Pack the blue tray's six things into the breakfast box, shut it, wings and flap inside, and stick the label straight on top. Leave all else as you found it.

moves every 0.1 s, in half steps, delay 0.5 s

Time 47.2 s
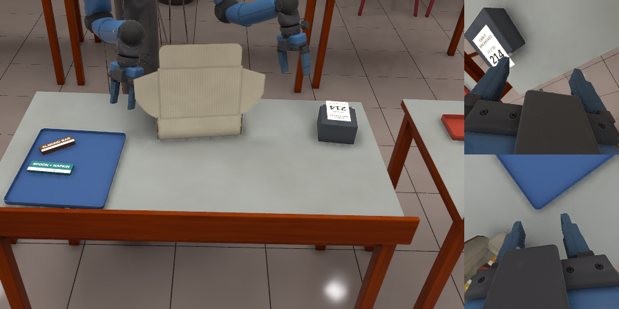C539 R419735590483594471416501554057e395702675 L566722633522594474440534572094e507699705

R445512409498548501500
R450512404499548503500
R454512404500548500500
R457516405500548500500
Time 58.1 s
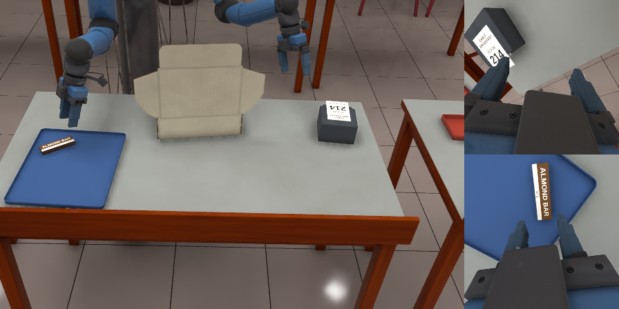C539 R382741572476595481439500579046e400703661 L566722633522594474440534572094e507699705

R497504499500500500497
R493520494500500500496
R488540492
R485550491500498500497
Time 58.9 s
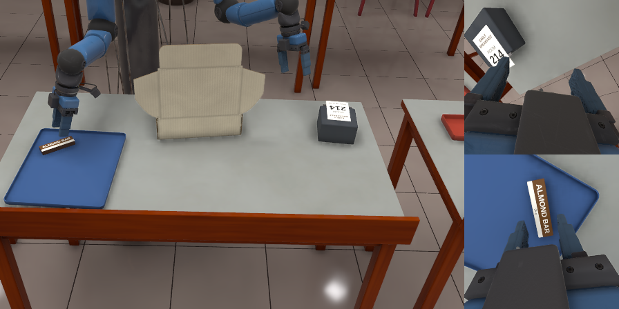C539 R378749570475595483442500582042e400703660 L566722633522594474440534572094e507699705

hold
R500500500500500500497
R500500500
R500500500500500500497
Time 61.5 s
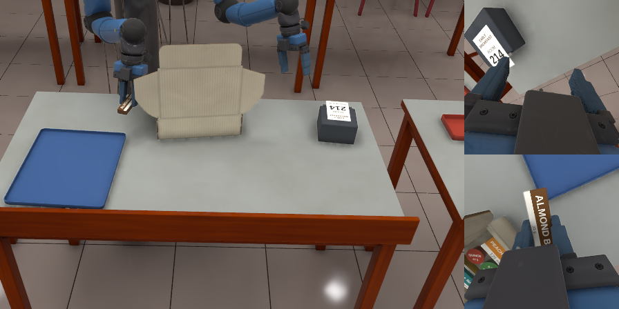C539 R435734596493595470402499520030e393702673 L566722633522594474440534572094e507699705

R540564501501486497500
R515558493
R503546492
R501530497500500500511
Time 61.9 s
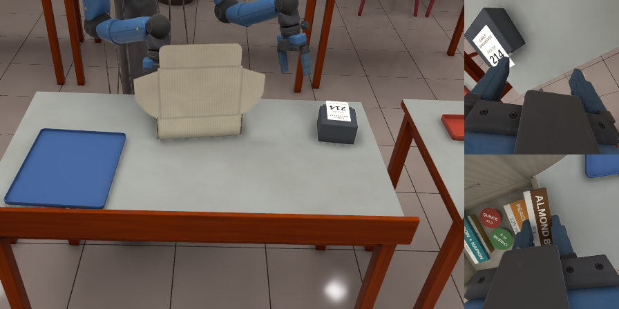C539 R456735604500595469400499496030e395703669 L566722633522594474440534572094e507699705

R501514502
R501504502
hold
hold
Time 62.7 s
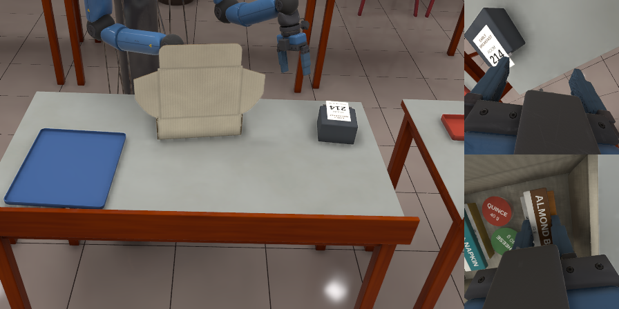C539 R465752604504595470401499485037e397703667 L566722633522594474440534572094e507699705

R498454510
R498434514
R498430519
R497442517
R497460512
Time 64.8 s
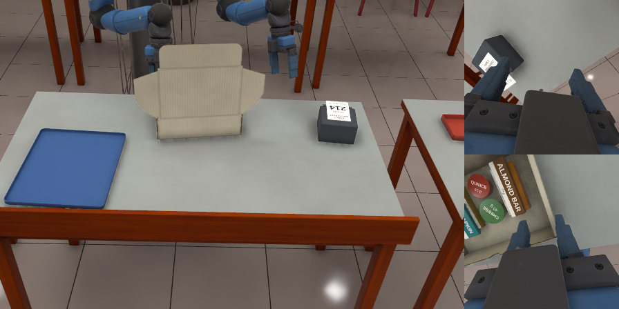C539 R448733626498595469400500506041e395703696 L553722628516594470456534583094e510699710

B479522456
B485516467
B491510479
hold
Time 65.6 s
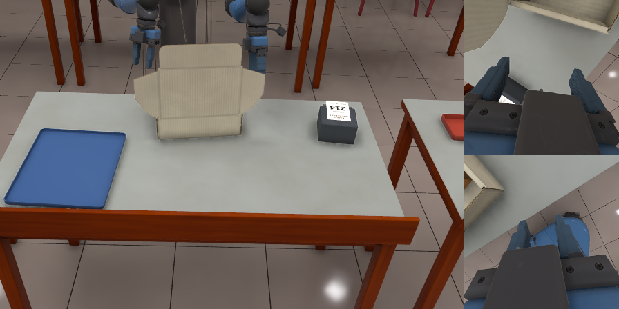C539 R432733655488595471407499537041e402703738 L532722625506594466484534593094e516699716

hold
hold
hold
hold
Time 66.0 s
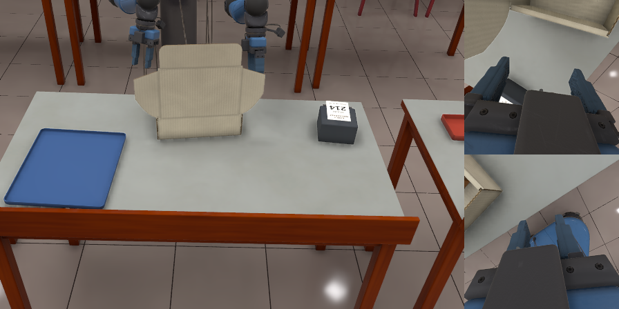C539 R431734654488595472407499537041e402703738 L531722624506594466484534593094e516699716

hold
R503488477499490498489 L503492501498502505460
R503474450499480498500 L509484500495502513460
R505466429498470496500 L518478492493502519460
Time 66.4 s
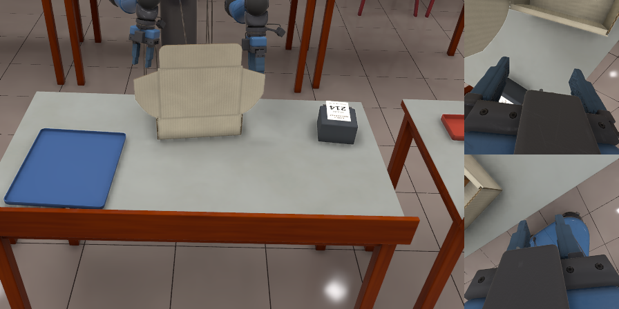C539 R432733655488595472407499537041e402703738 L532722624506594466484534593094e516699716

R507460415497464497500 L523474478492506521460
R506456407496460500500 L525470464495508522460
R506454407496456500500 L526472455497506523467
R505452410494452501500 L526474451497508523500
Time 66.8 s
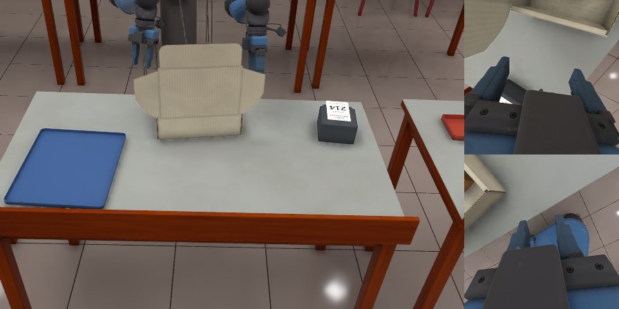C539 R432731649491595471404500529041e404703734 L532720624501594465483535592091e517699716

R506452412494450501500 L523476450500508524500
R506452412495448503500 L520480451505508524500
R504452412494444505500 L518484452506510523500
R504452412494438505500 L513488457507510525500
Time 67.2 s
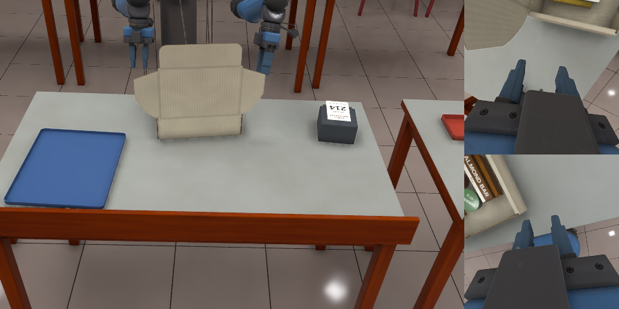C539 R434721629502595467400502499030e410701717 L538714617483591461481536592034e524695708

R506452412494434505500 L506490464510508526500
R506454413493426503500 L501494473512506525500
R507458420495420503500 L500496480513506525500
R509464432497418499500 L496498486515506524500
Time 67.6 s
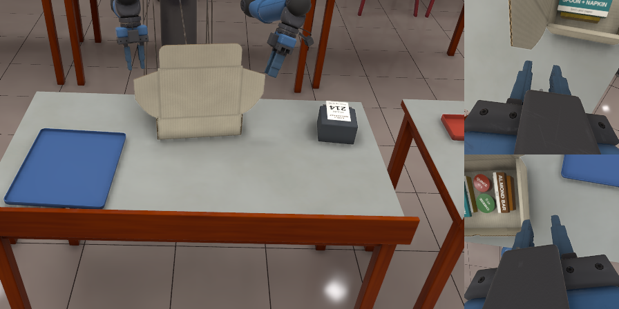C539 R434712612513593467407500464030e412697702 L542710607466587465481531593029e531689698

R512474448499416494500 L492500493514504522500
R511488466501422488500 L492500497514504520500
R510496482505432487500 L494500501512502517500
R508500494506448489500 L496500502509500511500
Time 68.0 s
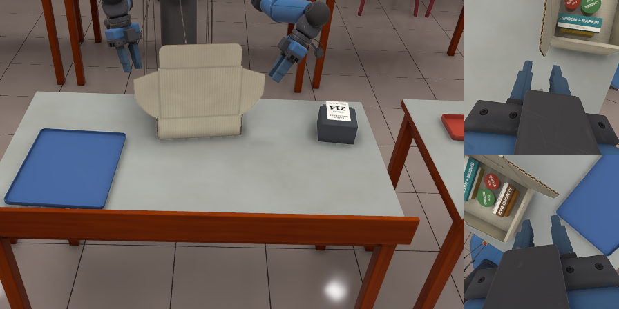C539 R436702592526593473438495421030e411686682 L543709600447581474482519597029e539678686

R507502501503468492500 L496500502506500508500
R503502503500484496500
hold
hold
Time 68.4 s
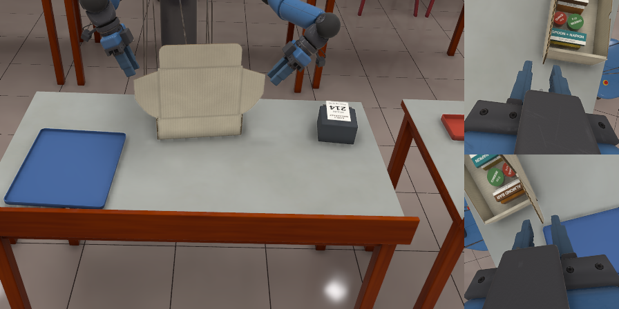C539 R438698582543590499501499400030e408664660 L542709598433573486484504599029e545667678

hold
hold
R507518506 L485514500502502499500
R516536510 L470530501
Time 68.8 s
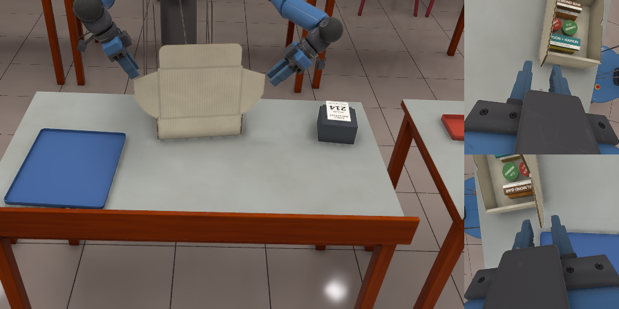C539 R439698582547588507517499401030e408658656 L541709598430570488484500599029e546665676

R522546510 L462538498500500500500
R526548508 L460538494
R522540505 L467530495
R514526502 L478522499
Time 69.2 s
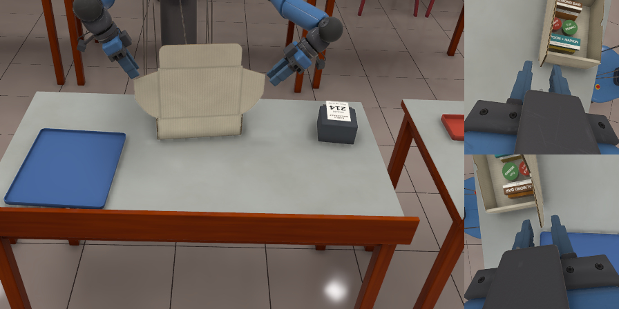C539 R440699582546588507516499401030e408659657 L540710598430571489484500599029e545665676

R507512501 L489510501
hold
L500498500
R501498502500500500470 L500500500500500500471
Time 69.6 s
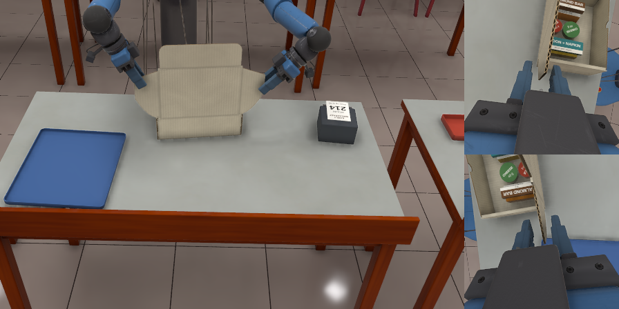C539 R445709584546588507516500401030e411662659 L532718597430571489484500599029e541668677

hold
R500500500
hold
hold
hold
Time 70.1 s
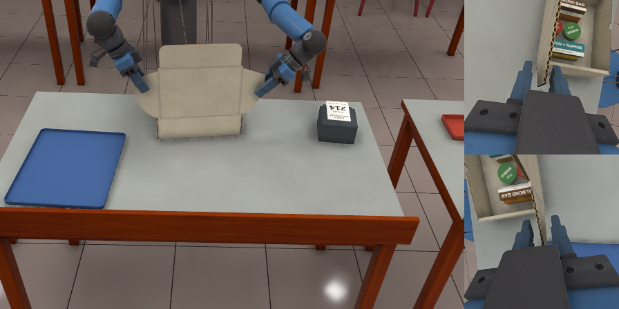C539 R446711584546588507516500401030e411662659 L530720597430571489484500599029e540668677

hold
hold
hold
hold
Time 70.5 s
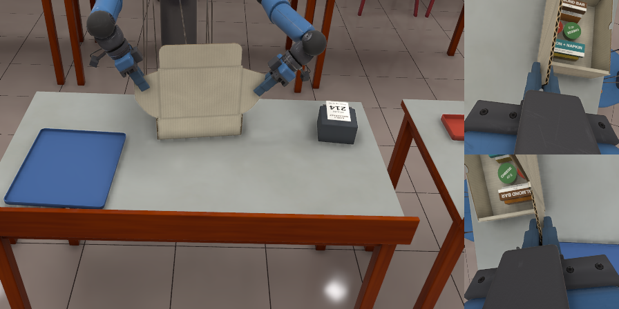C539 R446711584546588507516500401006e411662659 L530720597430571489484500599006e540668677

L501496502
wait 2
R499498503500508500500 L500498504500494500500
R498498505500516500500 L499498507500486500500
R498498510500524500500 L497498512500476500500
R497498512500532500500 L496498515500468500500
R498498514500536500500 L495498518500464500500
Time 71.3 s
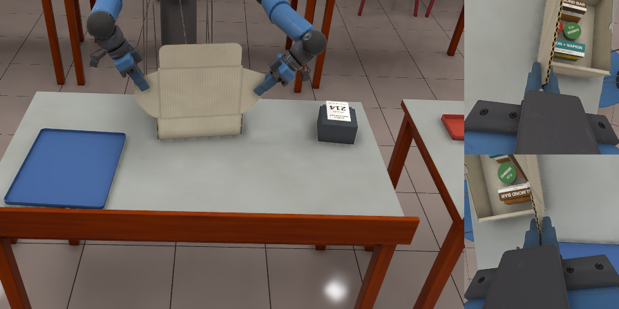C539 R446711584547588507516500401006e411662659 L530720597430571489484500599006e540669677

R500498513500536500500 L492498517500464500500
R501498513502536499500 L491498515500464500500
R501498513502538499500 L491498515500464500500
R503498512500538500500 L491498513500464500500
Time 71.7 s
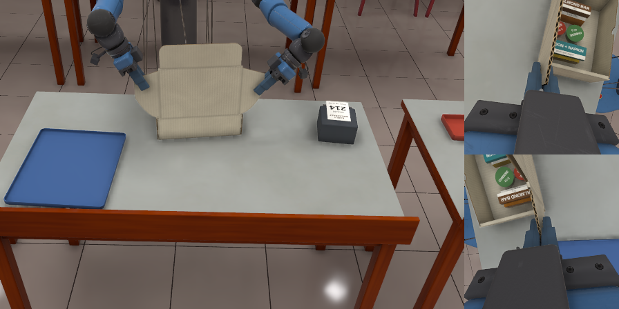C539 R446711585547588501502500400006e411670665 L530720599433571479470500596006e537679686

R503498512500536500500 L488500512500464500500
R506498513500536500500 L488498512499464498500
R506498513500536500500 L488500512499464498500
R508498512500536500500 L487498510500464500500
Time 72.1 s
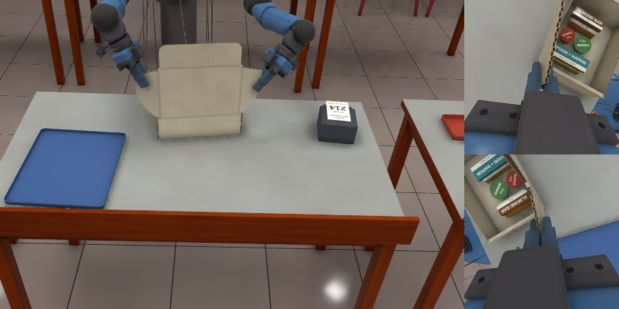C539 R446711588546588488474500403006e411679673 L529719602441571461445500584006e531690699

R507498510500536500500 L487500510500466500500
R509498509500536500500 L486498508500466500500
R509498509500536500500 L484498508502464499500
R509498509500536500500 L484498508501464497500
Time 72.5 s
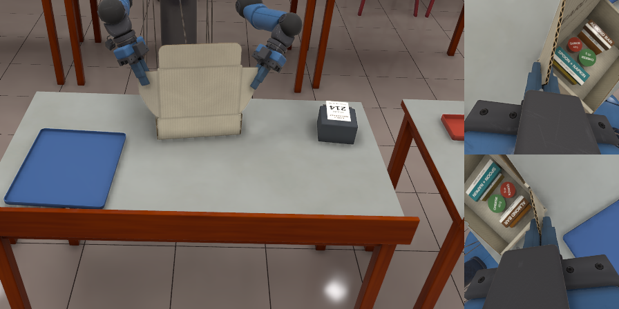C539 R447711590540588475448500414006e412685681 L526719605454571446424500565006e524696710

R509498509500534500500 L484500508499466498500
R510498508499534498500 L485500505500466500500
R511500510497536499500 L485500505498464501500
R511500510495536498500 L483502506496464500500
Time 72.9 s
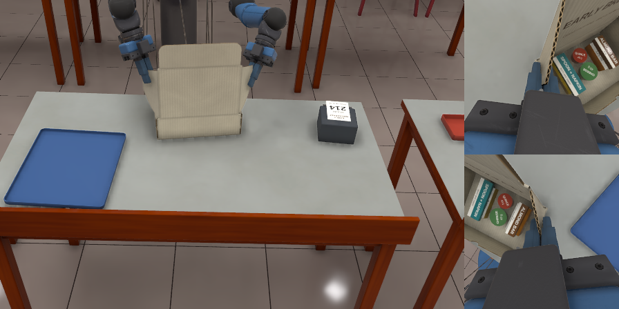C539 R448711592533588466429500430006e414688685 L524720607468571437411499545006e519699717

R510502513492534497500 L484504508493466499500
R508504516489532496500 L484506509488468499500
R507506521484530494500 L485508511485470500500
R505510524479524492500 L487512515478476499500
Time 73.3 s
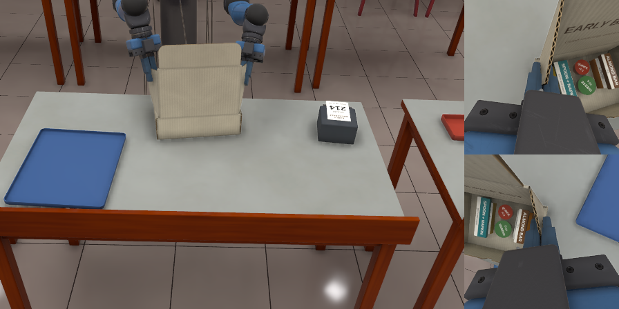C539 R451711594521588458411500455006e418690690 L520719608490571430401500515006e514701725

R502514528472518493500 L490516518472482497500
R497518532468510493500 L494520520468490497500
R493520534466504493500 L497522521467496495500
R493524534466500493500 L499524522466498493500
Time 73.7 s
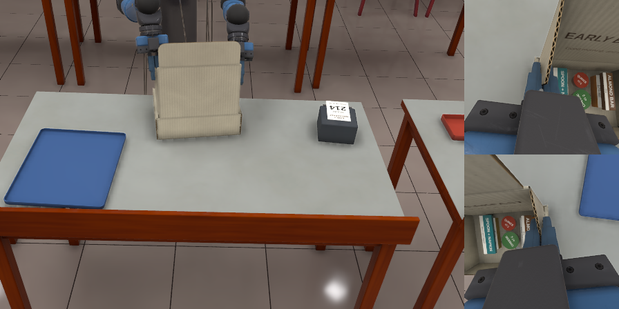C539 R453712597511584447402500480006e419694698 L516720609509564424401500488006e511703733

R494524529467500495500 L500524520468498493500
R495520522472500497500 L502520514473500495500
R496516515479498498500 L502516508480502496500
R496514511482496499500 L505514506484500494500
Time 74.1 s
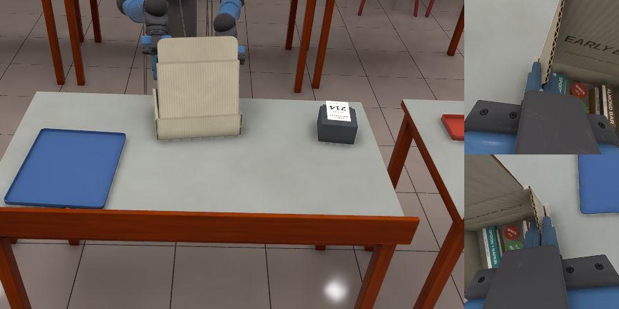C539 R453716603508569429400502491006e413701716 L514724613519545413403498478006e512703745

R497514512482496499519 L503514507484500494500
R497514512484498499500 L503514507487502495500
R496512511487498500500 L503512505489502496500
R499506507491498500500 L502508504495500498500
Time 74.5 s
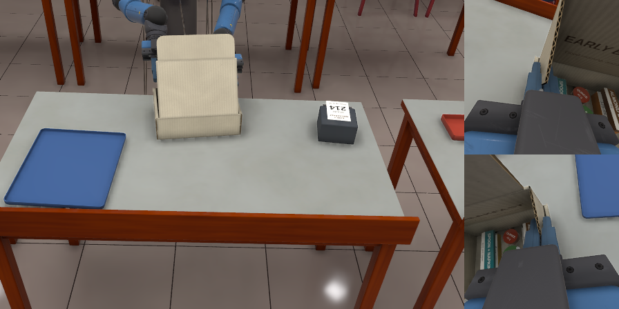C539 R452720609511551415401503489006e407703729 L514729617519523404402497480006e513703752

R499502503
hold
hold
hold
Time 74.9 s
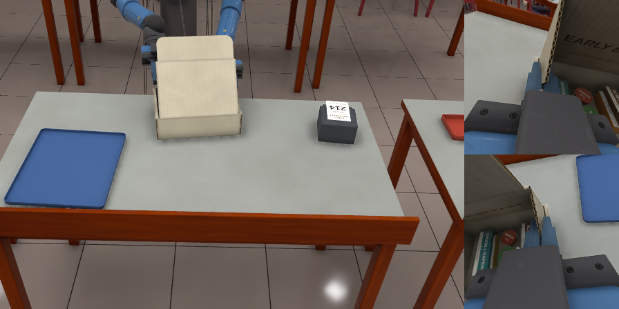C539 R451724611513540409401502486006e404703735 L514732618517510402401499483006e513703752

hold
R495488527
R486478551502496504500
R465478553504486518500
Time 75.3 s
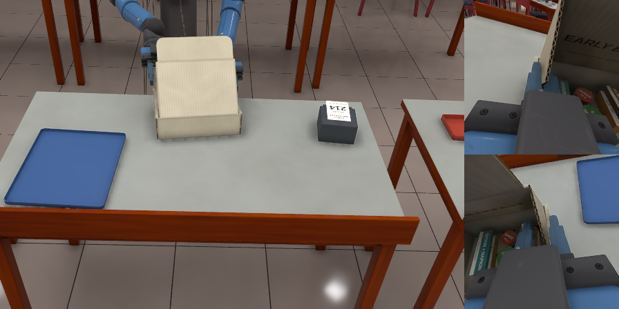C539 R451724612514537408401502485025e404703735 L514732619517508402401499483006e512703752

R448482544504474533529
R455480523506468541500
R470476501507466543500
R477474488507466545500 L502504499500500500500
R486460480509460553500
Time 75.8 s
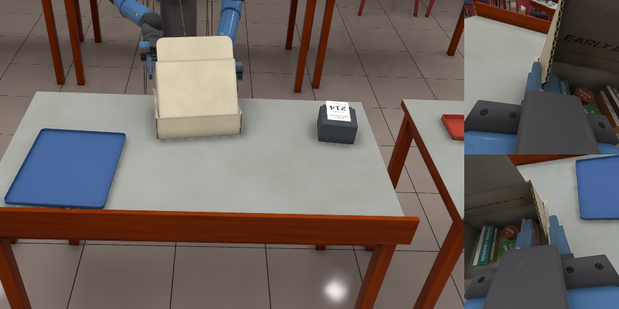C539 R449721619515539409402499483025e401703740 L514732619517508402401499483006e513703752

R499438470510452566500 L502502499
R506424464511448572500
R507422462512446574500
R507422464514446573500
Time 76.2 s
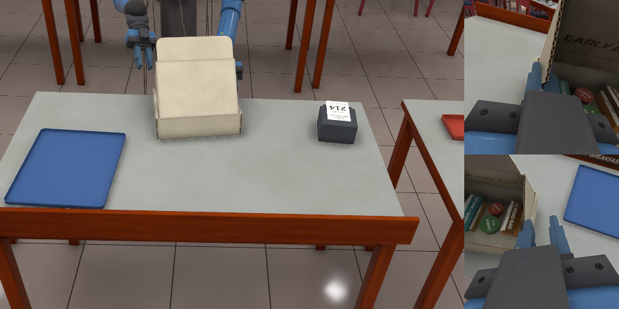C539 R439716622524551417416468456025e400702745 L514732619517508402401499483006e512703752

R511422466514446573500
R537442481512458556500
R575474501509478529500
R598494517505492511500
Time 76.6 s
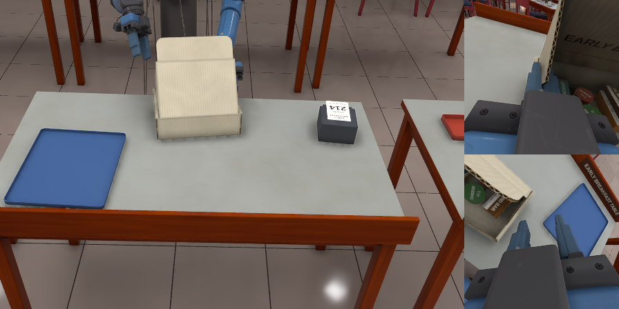C539 R439700615522569431464440428054e408702721 L514732619517508402401499483006e513703752

R605502522503498503500
R604506520503500501500
R604508520503500501500
R600506520504500498500
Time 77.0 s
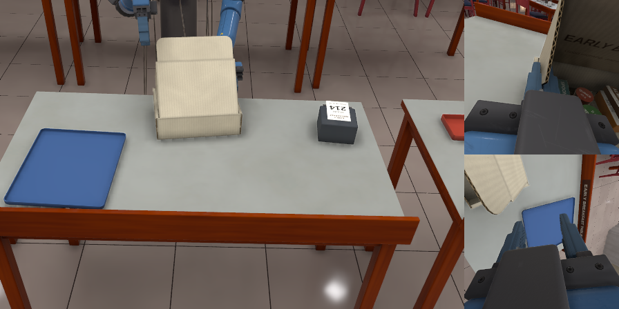C539 R448688611510581443512442420054e419694699 L514732619517508402401499483006e513703752

R591506520504500498500
R562512524504500500500
R528524531507500501500
R504536533512500501500
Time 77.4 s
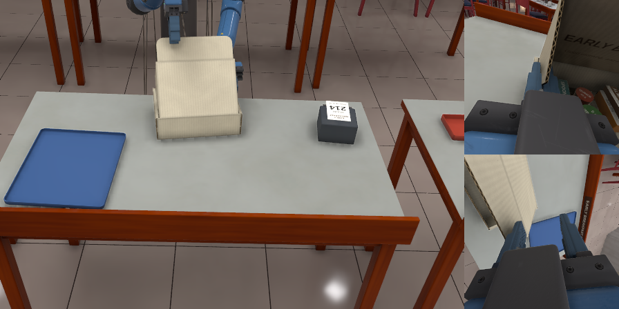C539 R472689616509583445514444418054e430691698 L514732619517508402401499483006e512703752

R496542530518498501500
R496548524521498502500
R496554515520500504500
R497556508520500504500 L503500497
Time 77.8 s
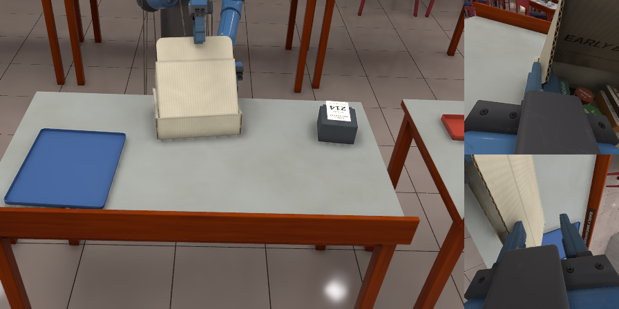C539 R486692621508585448514447416054e437689699 L514732619516508402401499483006e512703752

R497554499521500503500
R498552492521500503500
R501548484521500503500
R501542478519500502500
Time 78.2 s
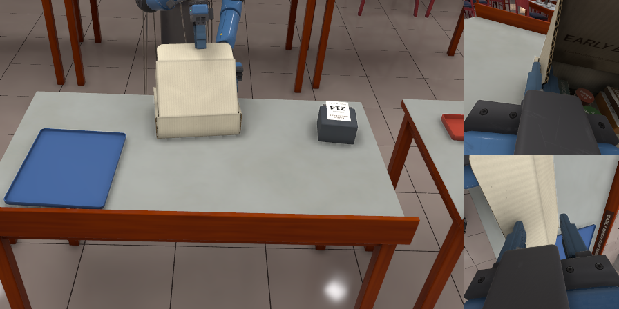C539 R485701626507591459515458410054e436690700 L514732619517507402401499483006e513703752

R502534475514500502492
R500526480
R499516487 L502500499503498501519
R498512492490500498500 L502500499
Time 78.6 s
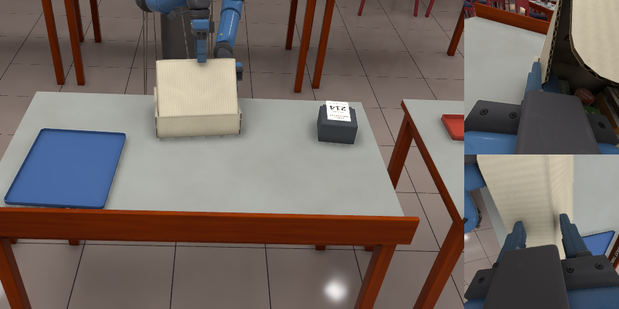C539 R486711624504596473516473405054e437687695 L514732619517508402401499483006e513703752

R498512492479500497500
R498512496481498498497 L502502499500500500500
hold
hold
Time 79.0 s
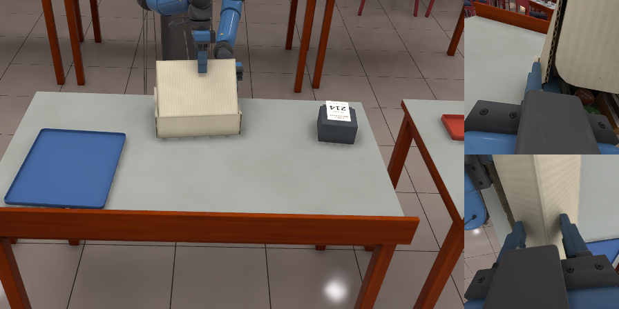C539 R486715620504598479516479404054e438685692 L514732619517508402401499483006e512703752

hold
hold
hold
hold
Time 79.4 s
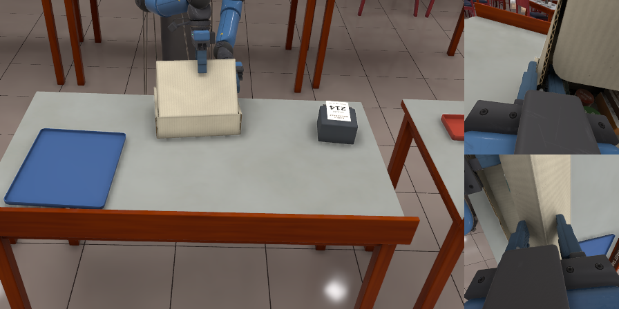C539 R487716619506594468516467407044e436688696 L514732619517508402401498483025e512703752

hold
hold
L501502497
hold
hold
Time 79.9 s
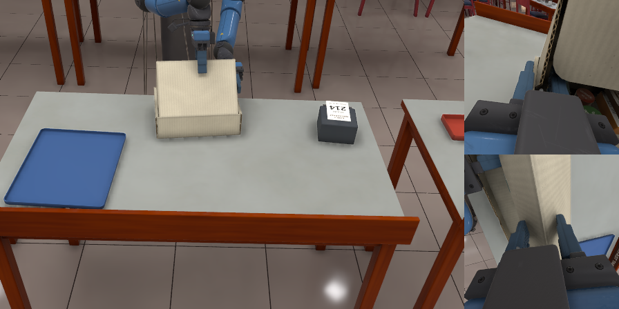C539 R487716619506594468516467407044e436688696 L514732619517508402401499483025e512703752

L499500503
L495498522
L490498544
L484496567502498499500
R497508499498500501503 L487490581500498500529
R495516504490500498500 L505480577498494501500
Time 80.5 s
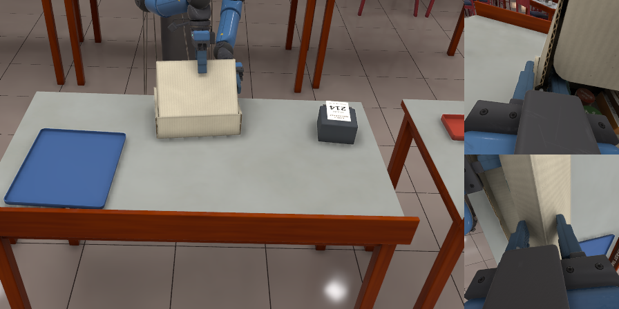C539 R487716619506595468516467407044e436688696 L514733619517508402401499483025e512703752

R494526511481500498500 L529468564496488500500
R495534518474500496500 L554458546492482502500
R494540520467500495497 L574450532490480502500
R494546520464500494500 L577448524489478501500
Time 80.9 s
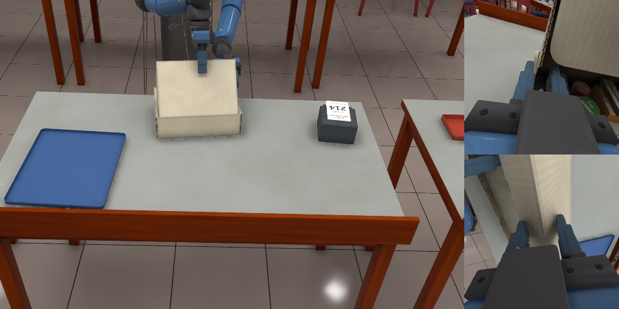C539 R487716619506594468516467407044e436688696 L511732630518509402402499482025e516700764

R495546518464500494500 L570454523491478500500
R495546513464498494508 L554464517494484501500
R494542511472498495519 L537476509496488500500
R495526509496500500500 L520488504
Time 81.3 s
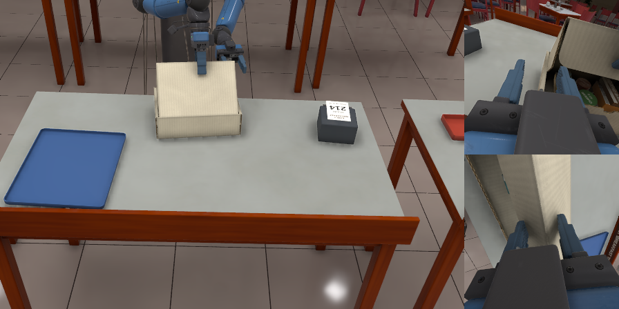C539 R486721623508588453514452413047e429696708 L520724643527505404404497472054e516697776

R495512509521500503500
R496506511534498507500
R496512515536498507500
R495518518534500507500
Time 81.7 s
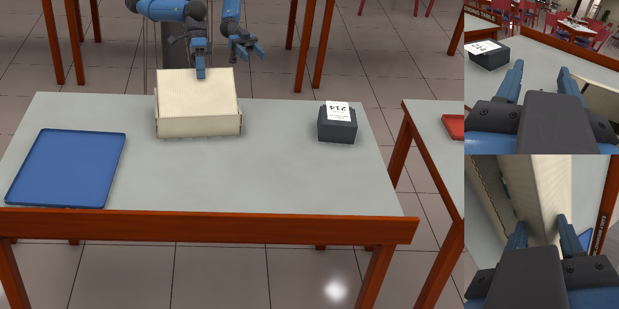C539 R485731626512572431512430429047e419701721 L534715648540500408409494460054e512695779

R497518517531500506500
R498522514527500505500
R499526512520500504500
R499528507512500503500
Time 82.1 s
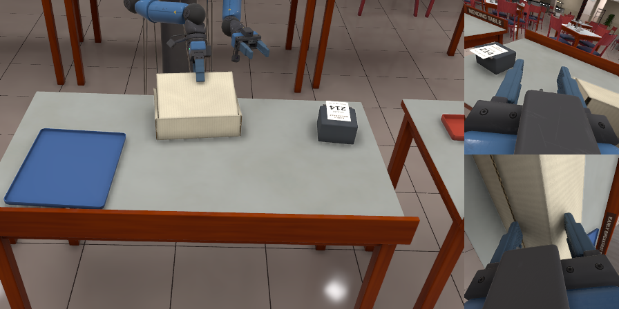C539 R485733629511579440513439422066e421700718 L535714648542499409409494458054e512695779

R498528505507500501500
R499524503504500500500
R499522503
R500516500
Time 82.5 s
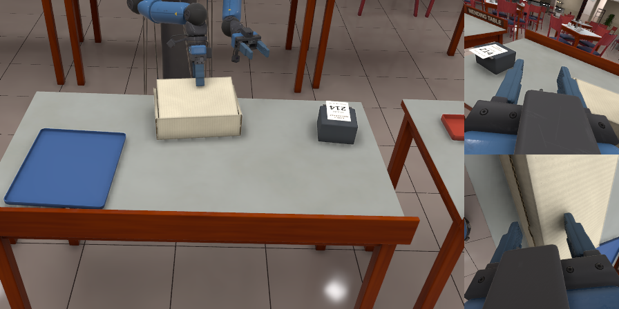C539 R484738632507592462516461409066e426697712 L535714648542499409409494458054e512695779

R500512500
hold
R498510501
R499498503
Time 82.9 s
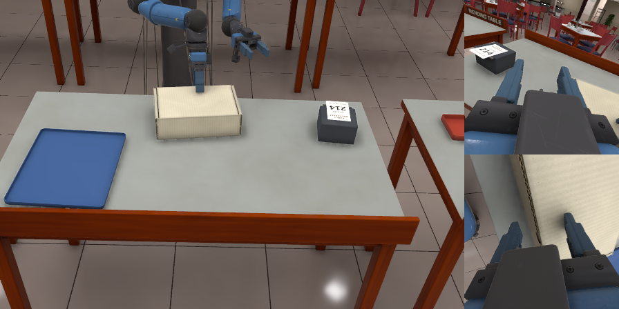C539 R484744633506594466516466407066e426697711 L535714648542499409409494458054e512695779

R498480505
R498450510
R499428512
R498434510
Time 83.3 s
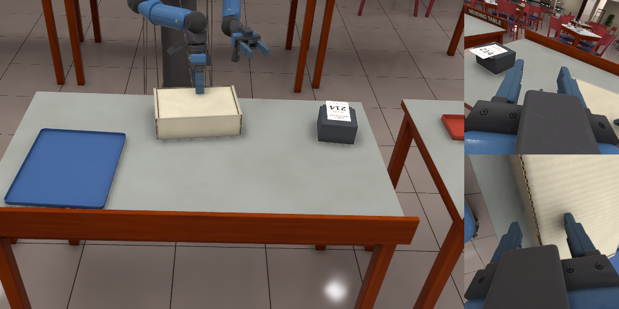C539 R484744633506594465516465408067e426697711 L535714649542499409409494458054e512695779

R501450506
R501474502
R500492500
hold
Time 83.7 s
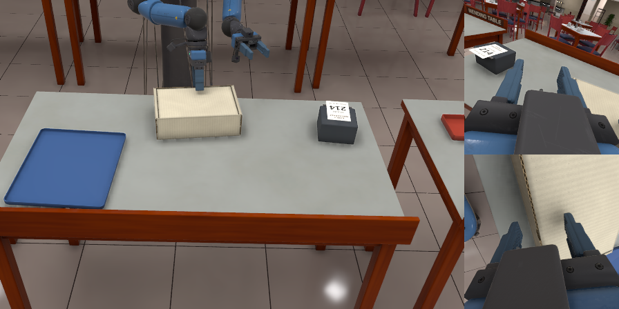C539 R484739634506594466516466407066e426697711 L535714648542500409409494458054e512695779

hold
hold
hold
hold
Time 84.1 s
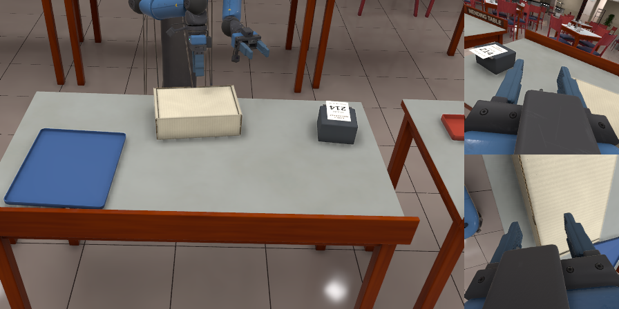C539 R483728636506594467516466407066e427697711 L535714648542499409409494458054e512695779

hold
L498498501
hold
hold
